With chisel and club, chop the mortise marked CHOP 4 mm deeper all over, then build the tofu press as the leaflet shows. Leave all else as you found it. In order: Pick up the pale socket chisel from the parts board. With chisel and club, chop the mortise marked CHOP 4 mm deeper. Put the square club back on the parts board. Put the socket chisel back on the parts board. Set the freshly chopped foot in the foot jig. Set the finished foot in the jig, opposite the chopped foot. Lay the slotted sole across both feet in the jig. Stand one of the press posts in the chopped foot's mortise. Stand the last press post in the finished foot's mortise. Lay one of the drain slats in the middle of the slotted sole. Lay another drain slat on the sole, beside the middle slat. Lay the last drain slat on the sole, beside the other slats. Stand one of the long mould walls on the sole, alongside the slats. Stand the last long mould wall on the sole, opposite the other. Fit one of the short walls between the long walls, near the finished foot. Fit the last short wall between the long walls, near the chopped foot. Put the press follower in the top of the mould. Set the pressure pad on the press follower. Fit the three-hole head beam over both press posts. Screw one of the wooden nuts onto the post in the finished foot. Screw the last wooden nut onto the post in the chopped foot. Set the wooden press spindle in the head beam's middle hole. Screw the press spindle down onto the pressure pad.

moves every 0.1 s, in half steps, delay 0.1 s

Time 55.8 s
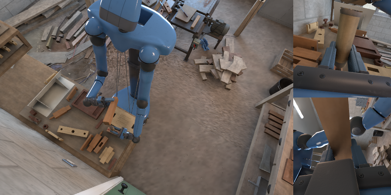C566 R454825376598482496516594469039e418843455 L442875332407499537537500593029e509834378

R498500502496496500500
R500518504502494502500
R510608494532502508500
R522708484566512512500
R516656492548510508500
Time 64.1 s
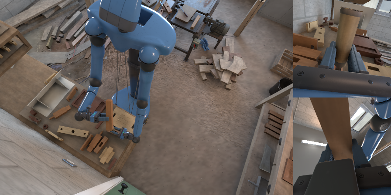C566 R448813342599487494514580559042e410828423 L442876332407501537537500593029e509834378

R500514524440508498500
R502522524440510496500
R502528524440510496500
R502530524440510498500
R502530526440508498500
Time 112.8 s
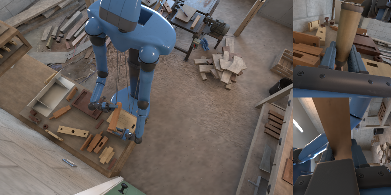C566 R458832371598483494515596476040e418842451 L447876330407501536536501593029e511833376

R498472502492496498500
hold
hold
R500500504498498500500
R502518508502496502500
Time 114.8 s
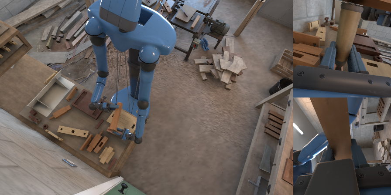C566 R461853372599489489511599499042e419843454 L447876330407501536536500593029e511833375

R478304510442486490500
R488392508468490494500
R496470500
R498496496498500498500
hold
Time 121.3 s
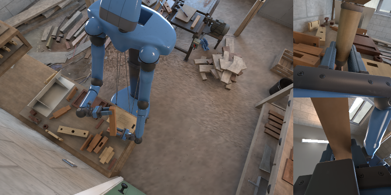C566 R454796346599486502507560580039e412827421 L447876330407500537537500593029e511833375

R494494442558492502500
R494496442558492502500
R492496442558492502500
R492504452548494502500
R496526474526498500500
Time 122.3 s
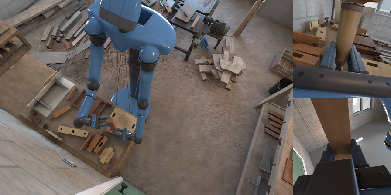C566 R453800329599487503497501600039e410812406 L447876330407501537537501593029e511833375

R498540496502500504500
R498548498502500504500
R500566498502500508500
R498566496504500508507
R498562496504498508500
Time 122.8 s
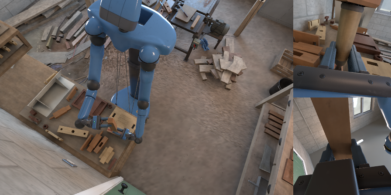C566 R452808329599489502498501600040e410812406 L447877331407501536536500593029e511833375

R500564500502498508500
R502564502502500508507
R500564500502500508500
R500558498502500504500
R500544498502500506507
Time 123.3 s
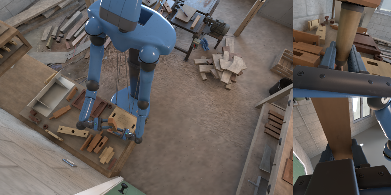C566 R452821329600493503497501600042e409810404 L447877331407502536536500593029e511833375

hold
R500516498
hold
hold
R500508500502500500490
R500504500
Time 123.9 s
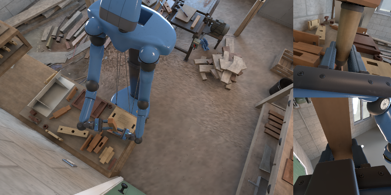C566 R452825329600495503497500600042e409808403 L447877331407501537537500593029e511833375

R500486500
R500464500496502500500
R500452510476504498500
R502458522456506496500
R502468526446508496500 L498504502498500500500
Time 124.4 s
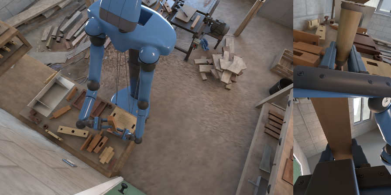C566 R453818331600496501499512599042e410813407 L447877330407502537537499593029e511833375

R502472528440508496500
R502476528440510496500
R502480528440510496500
R500486530438508494500
R502494530438508496500
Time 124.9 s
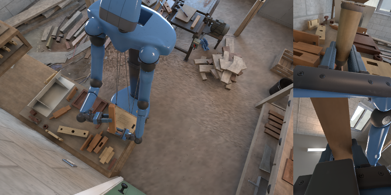C566 R453811339600491495509569572042e412826419 L447877331407502537537500593029e511833375

R502502530440508496500
R502510530440508496500
R502522530440508496500
R502530530438508496500
R502534530438510496500
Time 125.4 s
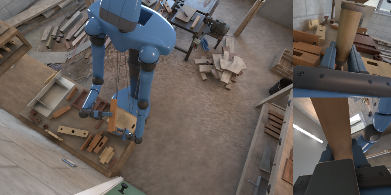C566 R454814347599486494516595527042e413831427 L447877331407502537537500593029e511833375

R502536530440510496500
R502538530440508496500
R502534528442508498500
R500520516464506498500
R500506506
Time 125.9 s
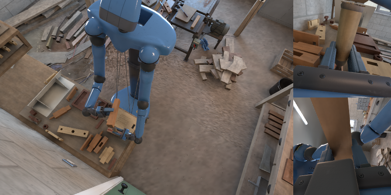C566 R454824355598479495519594471042e415836436 L447877331407502537537500593029e511833375

R500500500
hold
hold
R500498506
R500516510504500502500
R506602502530506508500
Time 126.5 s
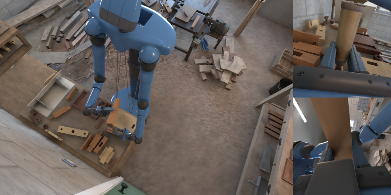C566 R454826357598480495518594472042e415837437 L447877331407502537537500593029e511833375

R514694490560514514500
R514678490556514512500
R500496500500500500500
R488336508452488490490
R488356508458490492490
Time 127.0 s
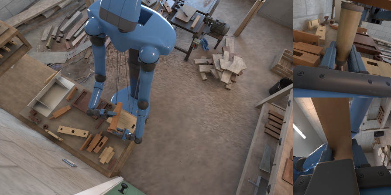C566 R456843356598485487513598488042e416838440 L447877331407502537537500593029e511833375

R504542498516502504490
R514688488560512512490
R508610494536508506500
R492416504474496496500
R484308510442486488490
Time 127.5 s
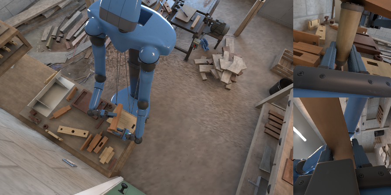C566 R456850355598488485511599496042e416838440 L447877330407502537537500593029e511833375

R494422504478494494490
R510616492538508508490
R514690490560512512490
R502536500512502502500
R488358508460490492490
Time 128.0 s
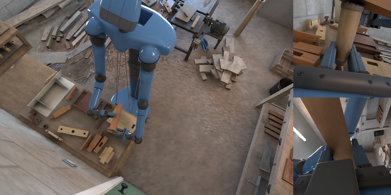C566 R457854355598489484511599498046e416838439 L447877330407502537537500593029e511833375

R484300510446486488490
R492378508466490492490
R498462504490496496490
R498494500
hold
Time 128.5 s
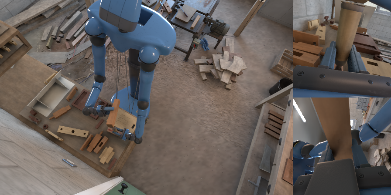C566 R454824357598480496518594471042e415837437 L447877331407502537537500593029e511833375

R498498498498500498500
hold
R502498500498500500500
hold
hold
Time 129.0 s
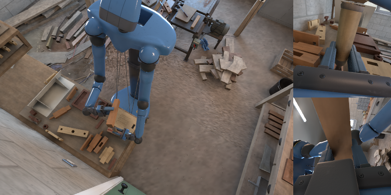C566 R454824357598480496518594470042e415837437 L447877331407502537537500593029e511833375

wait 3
R498498500
hold
hold
R500498500 L500496500
L500486500500498498500
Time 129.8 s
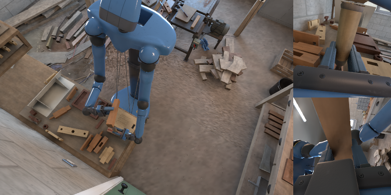C566 R454824357598480496518594470042e415837437 L447877331407502537537500593029e511833375

L502486500498498494500
L502494502496500492500
L502506502
L502516500
L500512500
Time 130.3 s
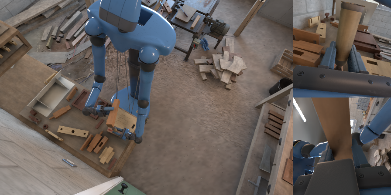C566 R454824357598480496518594470042e415837437 L447877330407506536536500593029e511835378

hold
hold
hold
R502500502 L500512500
R506516506504502500500
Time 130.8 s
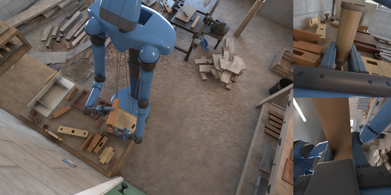C566 R454824358598480496518594470042e415837438 L448877330407505536536500593029e511835378

R514606498532508508500
R518702488562514514500
R512668490552512510500
R498476500492500498500
R486322506450488490490 L500512500498500496500
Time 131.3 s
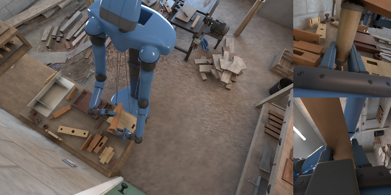C566 R457848358598487486512599491041e416839442 L447877330407505536536500593029e511834378

R490386502470492494490
R506584494530504506490 L500512500
R516694488562514512490
R504556496518504502500
R488368504460490492460
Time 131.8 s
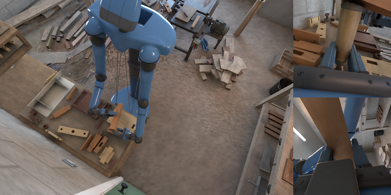C566 R457851358598488485512599496043e416839442 L447877330407506536536500593029e511835378

R486332506452488492460
R500502498502500502490
R514674486554512512490
R510632492542510508490
R494432502480496494500
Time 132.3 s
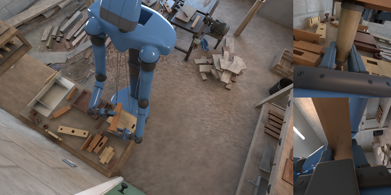C566 R457853357598490484510600498045e416839442 L447877330407506536536500593029e511835378

R484310508446486486490
R494420502478494494490
R510620492538508508490
R514684488558512510490
R500518498506500500500
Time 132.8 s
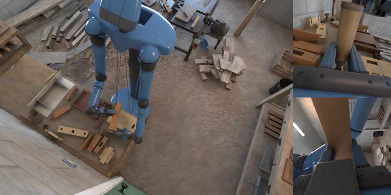C566 R457853357598489484511599498045e416839442 L447877330407506536536500593029e511835378

R486344506454490492490
R488356504460490492490 L500512500
R504544496518502504490
R516692486562512512490
R508598494532506506500
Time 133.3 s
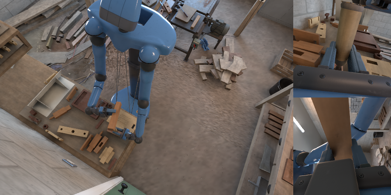C566 R457851357598489485511599498043e416839442 L448877330407506536536500593029e511835378

R490396504468494494490
R482298508438486486490
R488354508456488490490
R496448502484494496490
R498494498498498498490
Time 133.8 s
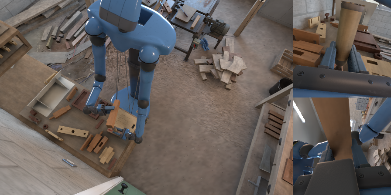C566 R455824359598481496517594470041e415838439 L448877330407506536536500593029e511835378

R498500496500500498500
hold
hold
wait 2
R500500496498500498500
hold
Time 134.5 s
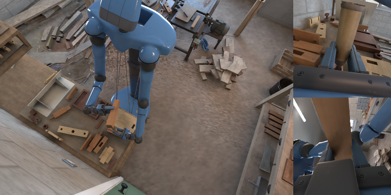C566 R455824359598480496518594470041e415838439 L448877330407506536536500593029e511835378

R500500496
hold
hold
R502500510
R506518522504500502500
R514606510532506508500
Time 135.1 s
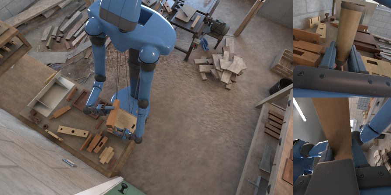C566 R455824360598479496518594470041e416838440 L448877330407506536536500593029e511835378

R518700490562514514500
R514666490552512510500
R498476500492498500500
R484322506450488490490
R490386502470492494490
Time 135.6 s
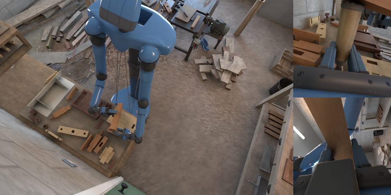C566 R458848361598487487512599491041e417840445 L447877330407506536536500593029e511835378

R508586492530504506490
R516692486562512510490
R504558496518504502500
R486368506460492494460
R484332508452488492490
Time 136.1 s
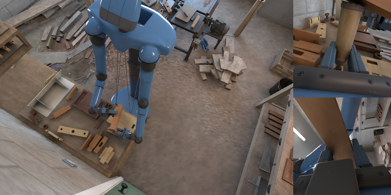C566 R458851361598488486511599496042e417840445 L447877330407506536536500593029e511835378

R502500498502500502490
R516674484556512510490
R510632492542508506490
R494434502478494494500
R482312508446486488490
